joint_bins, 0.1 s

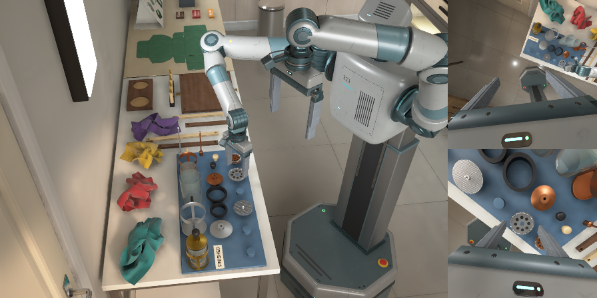R joints 89 53 -119 127 -110 67 -107, 447 -275 63, 0 0 -100, 9 -100 0, 88. L joints 147 17 -126 70 -36 99 -141, 584 142 647, 0 0 -100, 0 -100 0, 128. Torso joints 733. Base. Camera 1252 802 1377, -42 -61 -67, -82 57 -1

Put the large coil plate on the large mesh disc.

125 127 128 126 126 126 128 175 128 128 128 128 128 128 128 255 128 128 128 128
